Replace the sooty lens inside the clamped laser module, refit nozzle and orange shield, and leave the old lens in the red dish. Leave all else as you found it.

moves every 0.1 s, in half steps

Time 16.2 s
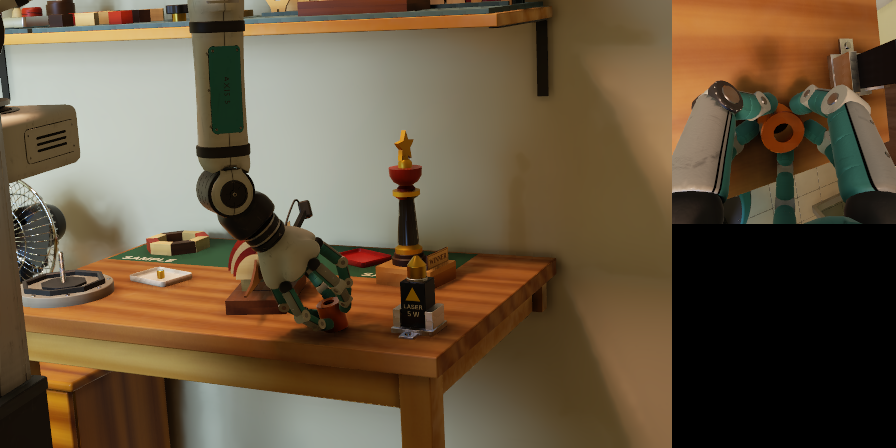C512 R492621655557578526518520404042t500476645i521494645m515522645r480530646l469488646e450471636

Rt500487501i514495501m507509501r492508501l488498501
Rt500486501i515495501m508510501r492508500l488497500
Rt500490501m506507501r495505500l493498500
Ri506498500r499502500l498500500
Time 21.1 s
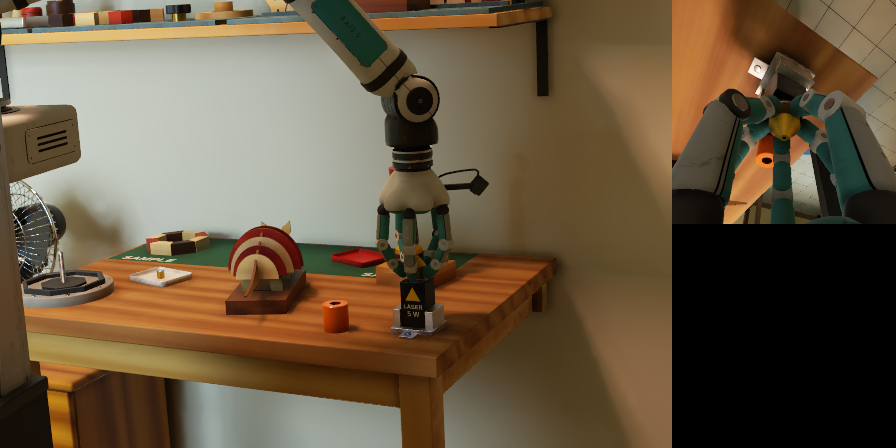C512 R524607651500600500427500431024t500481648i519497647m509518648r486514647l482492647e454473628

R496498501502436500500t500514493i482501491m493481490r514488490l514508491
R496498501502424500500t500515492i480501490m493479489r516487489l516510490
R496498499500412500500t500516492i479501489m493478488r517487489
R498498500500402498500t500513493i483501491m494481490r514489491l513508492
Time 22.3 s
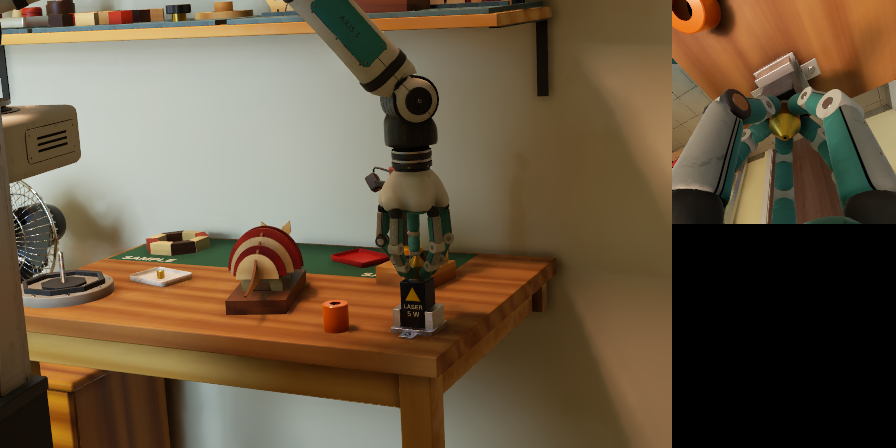C512 R524607650500600500597500476023t500481648i519494647m512517648r488516647l482495646e454473627

R498498500500398500500
R498498502500398500500
R498498500500398500500
R498498500500398500500
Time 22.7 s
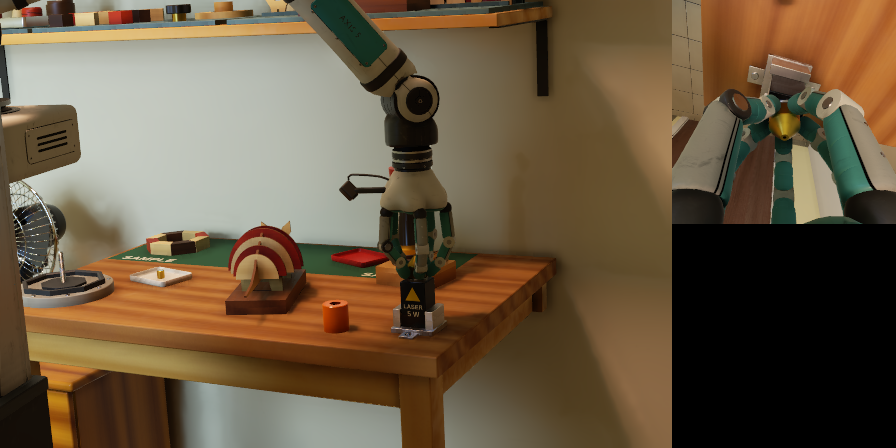C512 R524607650500600500586500551023t500481648i519494647m512516648r488516647l482494646e454473627

R498498500500398500500
R496498501500398500500
R496498501502398500500
R496498501502398500500
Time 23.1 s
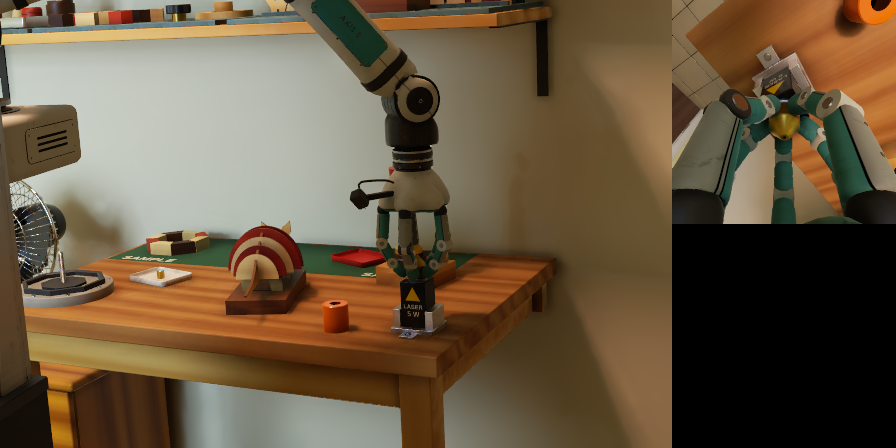C512 R524607651500600501526500596023t500481648i519494647m511516648r488516647l482494646e454473627

R496498501500400498500
R496498501500398498500
R496498501500398500500i480506489m488481488r514485489l517505490
R496498501500398500500
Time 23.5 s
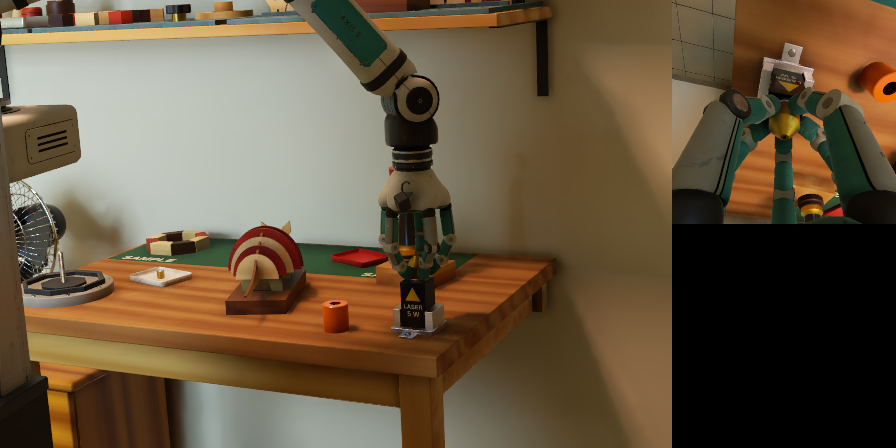C512 R524607651500600500460500592023t500481648i519494647m511516648r488515647l482494646e454473627

R496498501500398500500
R496498501500398500500
R496498499500398500500
R496498499502398500500
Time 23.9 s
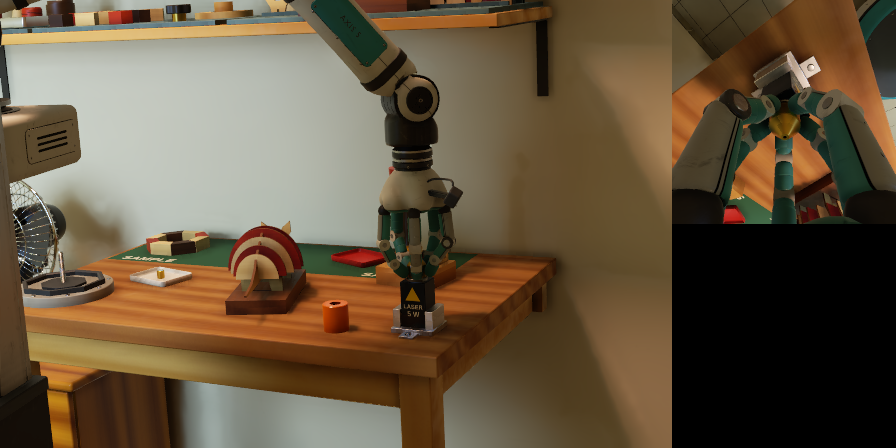C512 R524607651500600500408500538023t500481648i519494647m512516648r489516647l482494646e454473628

R496498499502400500500
R496498499500430500500
R496498499500470500500
hold
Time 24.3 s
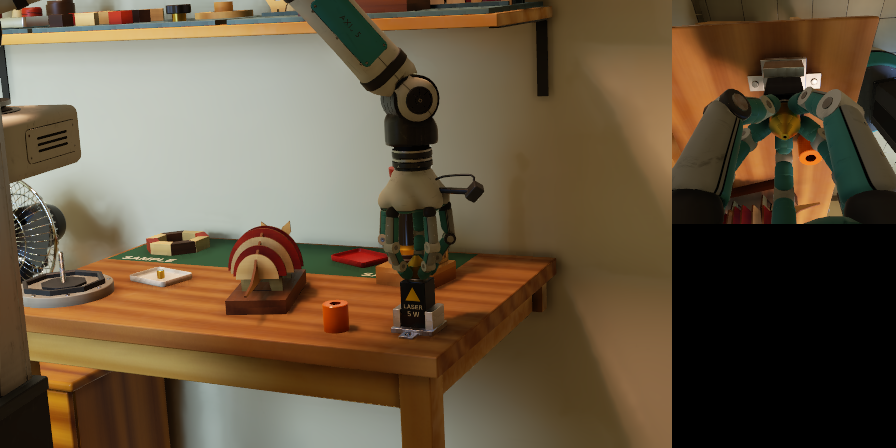C512 R524607651500600500401500488023t500481648i519494647m512516648r489515647l482494646e454473628

hold
R498498498500504500500t500515493i482506490m489483490r512486490l515505492
R498498498500506500500t500507497i491503496m495492496r506494496l507502497
R496498499502510500500t500499500i500500501m500499500r500499500l500499500
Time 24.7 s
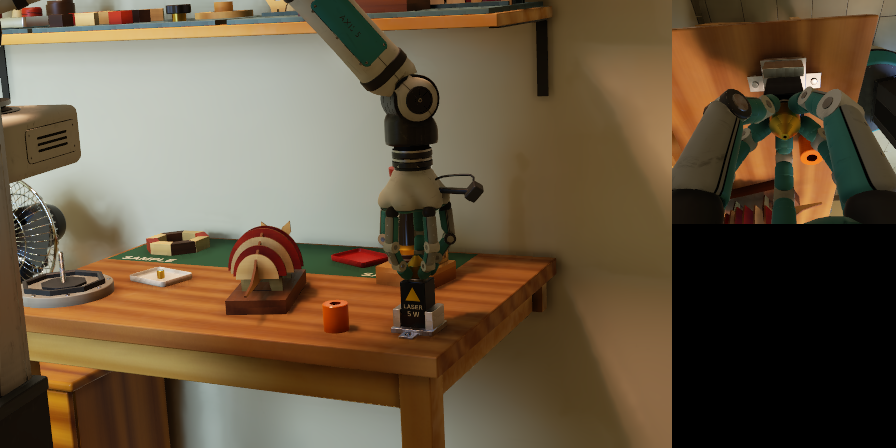C512 R524607651500600500401500489024t500480648i520494648m512517648r489516647l482494646e454473628

R496498499502516500500i501500500m500501500r499500500
R498498498500526500500r499501500l499500500
R498498498500536500500t500500499i500500499m500501499
R498498498500554500500t500499499i501500499m501502499r499502499l498500499
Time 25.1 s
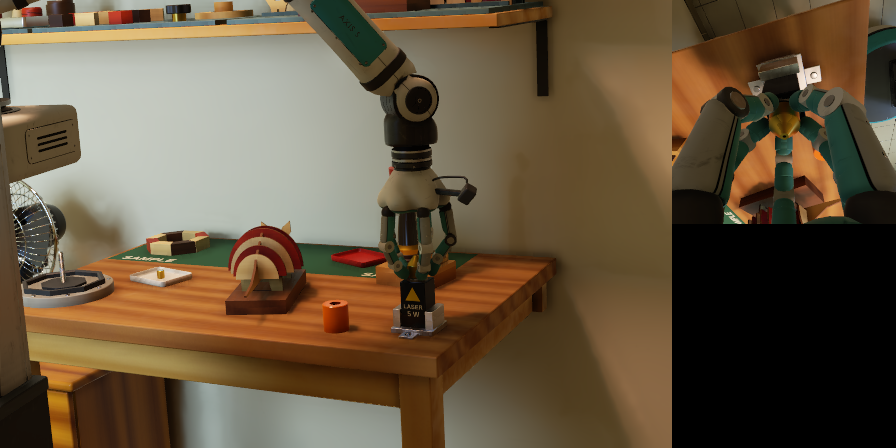C512 R524607651500600500401500514028t500478648i521492648m513518648r487517647l480494647e454473628

R498498498500572500500t500494499i505499499m503505499r497504499l495498499
R498498498500588500500t500493499i506499499r496505500l492497500
R498498500500600500500t500495499i504499499m502503499r498503500l494498500
R498496500500604500500t500499499l498499500
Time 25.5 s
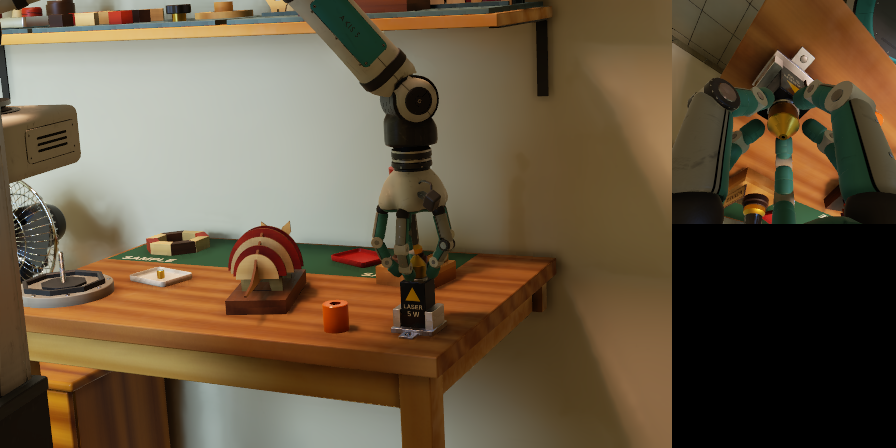C512 R524607651500600500432500573038t500472647i526492647m515522647r485521647l473491646e454473628

R498496498500604500500t500502500i499500500l501500500
R498498498500602500500i499500500
R498498498500602500500m500499500
R498498498500604500500
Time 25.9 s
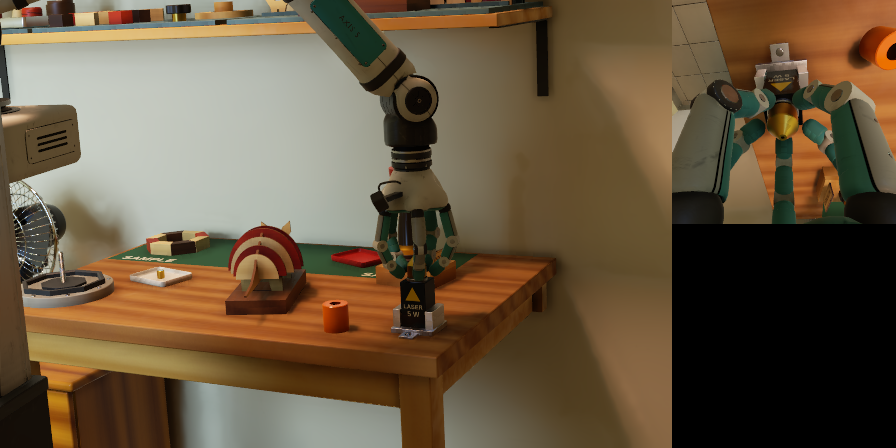C512 R524607651500600500493500600037t500474647i525492647m515522646r485521647l474492646e454473628

R498498498500604500500
R498498498500604500500
R498496500500604500500
R498496500502604500500
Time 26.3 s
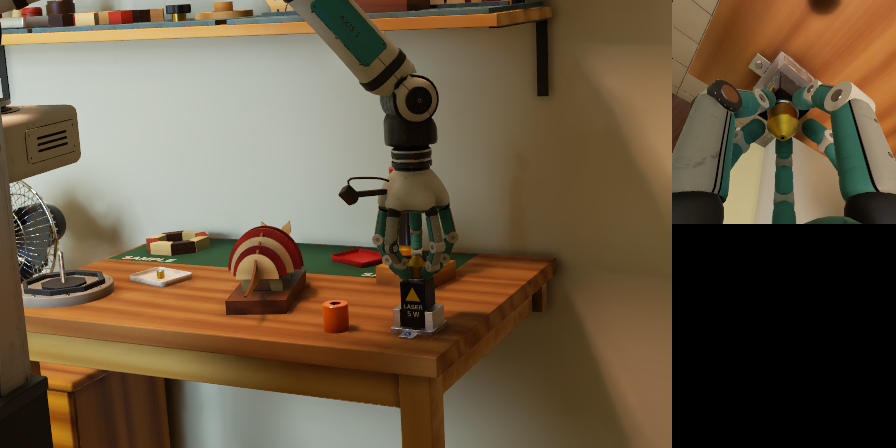C512 R524607651500600500573500568037t500474647i525492647m515521646r485521647l474492646e454473628

R498498498502604500500
R497498496500604500500
R498498498500602500500
R498498500500602500500
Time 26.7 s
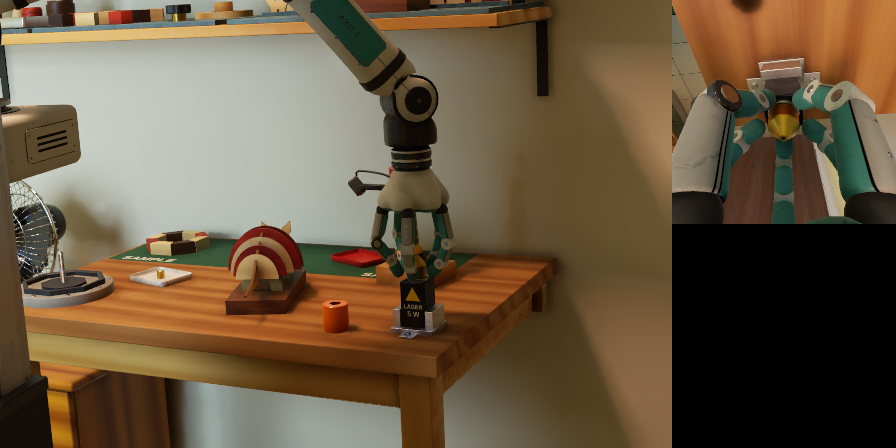C512 R524607651500600500600500497037t500474647i525492647m515521646r485521647l474492646e454473628

R498498498500604500500
R498496498500604500500
R498496498500604500500
R498498498502604500500
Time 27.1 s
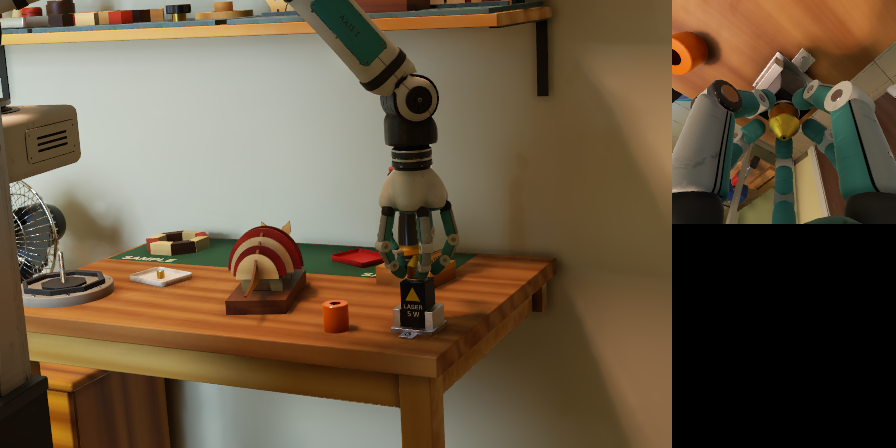C512 R524607651500600500575500434037t500474647i525492647m515521646r485521647l474492646e454473628

R498498498502604500500
R498498498500604500500
R498498500500604500500
R498498500500602500500
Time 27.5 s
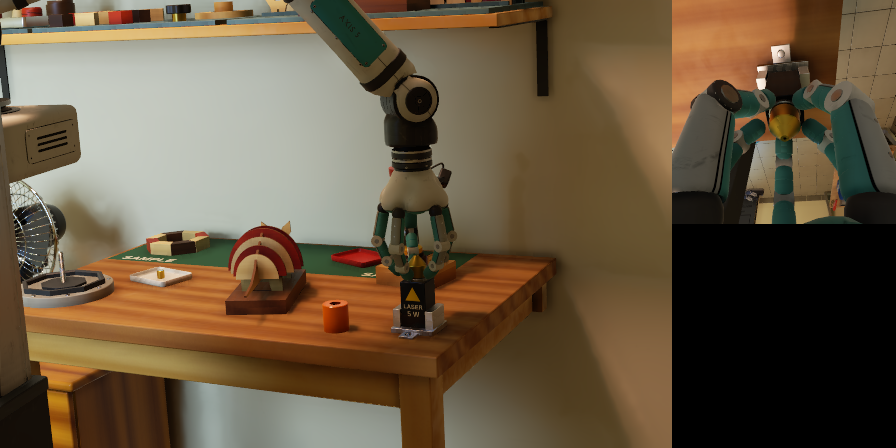C512 R524607651500600500496500400037t500474647i525492647m515521646r485521647l474492646e454473628

R498496498500602500500
R498496498500604500500
R498498498500604500500
R498498498500602500500
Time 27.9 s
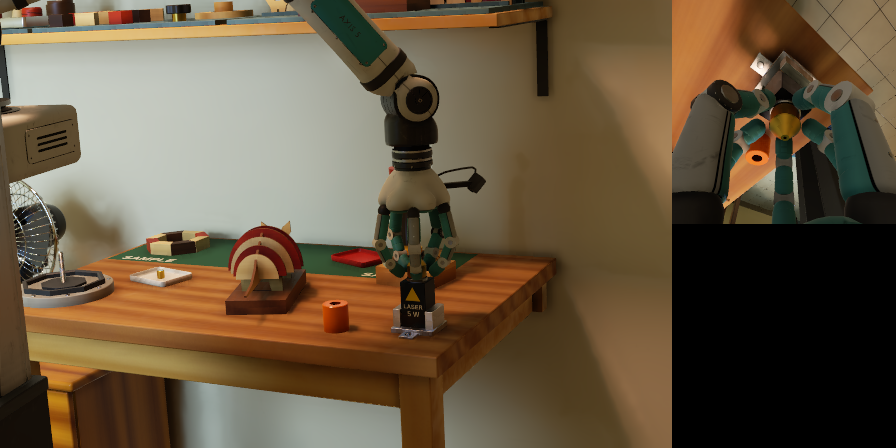C512 R524607651500600500427500432037t500474647i525492647m515521646r485521647l474492646e454473628

R496498499500572500500
R496498499500530500500
hold
R498498498500500500500
Rt500501500
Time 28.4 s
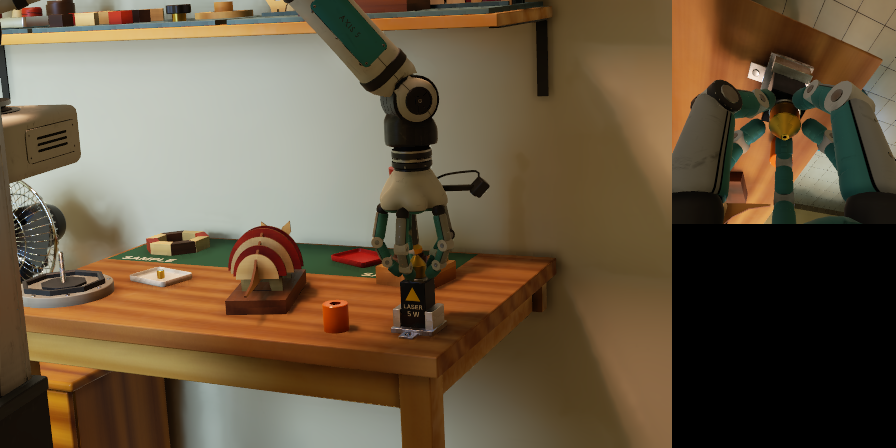C512 R524607651500600500413500450037t500474647i525492647m515521646r485521647l474492646e454473628

R498496498500498500500t500505500i496501500m498497500r502497500l503501500
R498496498500494500500t500506500i495502500r503496500l504501500
R498498498500490500500t500506500m497496500r503496500
R498498498500486500500t500506500i495502500m497496500r503496500l504501500
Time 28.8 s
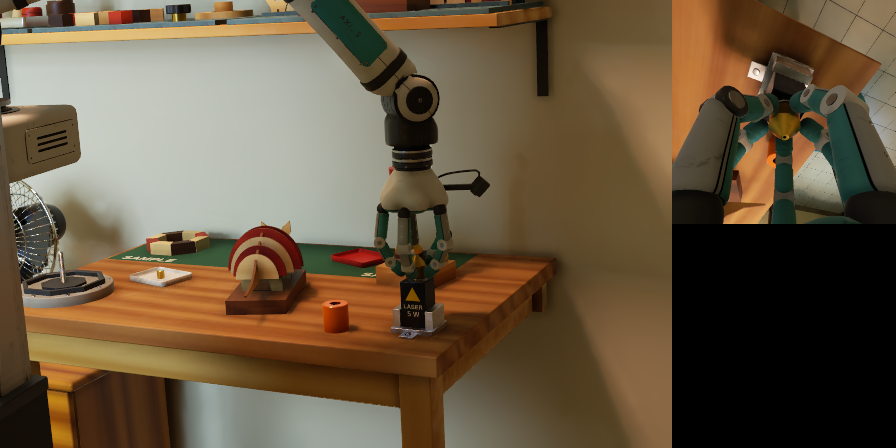C512 R524607651500600500416500445028t500479647i521493647m513518647r487518647l478493646e454473628

R498498498500474500500t500500499i495502500m497496500r503496500l504501500
R498498498502458500500i499500500m501500500r500499500l504502500
R498498498502434500500m501500499l504502500
R498498498500410498500t500506498i493502497m497495497r505495497l504502498
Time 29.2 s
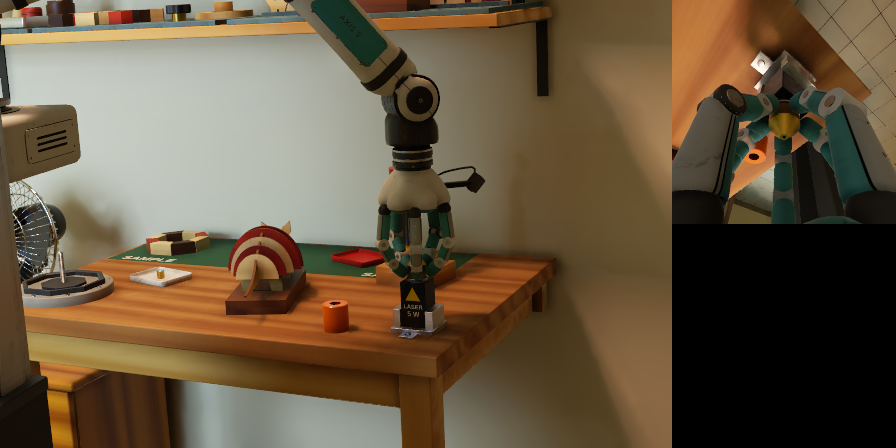C512 R524607651500600500444500417028t500478646i521494647m513518647r486517647l480493647e454473627

R498498498500398498500t500511496i486504493m492489494r509489493l510504494
R498498498500394500500t500515494i480506489m488484490r513484489l516506490
R498498498500394500500t500514493i480506489m488484490r513483489l517506490
R498498498500394500500r513484489l516506490
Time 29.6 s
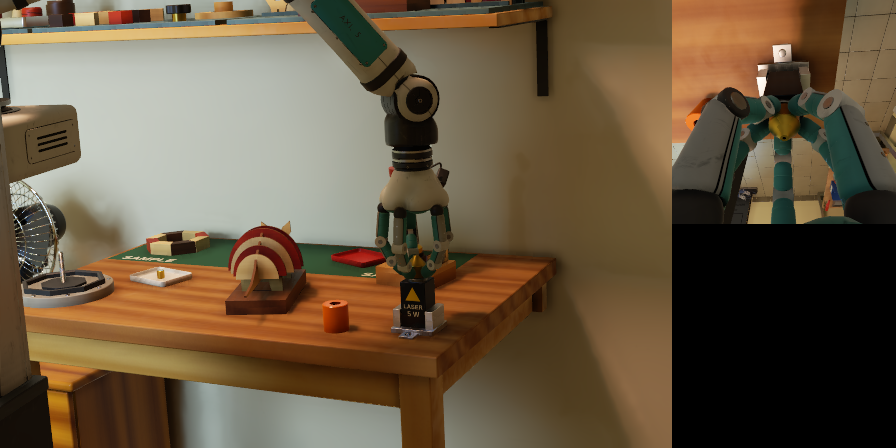C512 R524607651500600500520500402024t500481647i519495647m511517646r487515647l481494646e454473628

R498498498500394500500
R498498498500394500500
R498496498502394498500
R498496498502396500500
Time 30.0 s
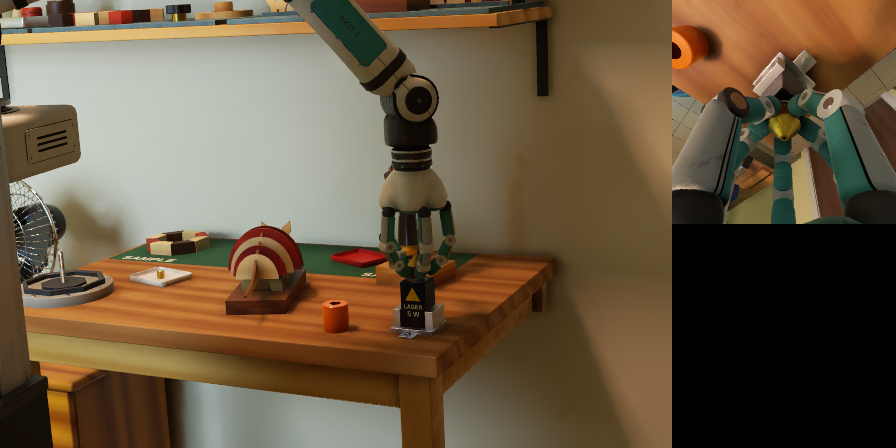C512 R524607651500600501584500446024t500481647i519495647m511517646r487515647l482494646e454473627

R500498498500396500500
R500498498500394498500
R498496498500394498500
R500496500500394500500
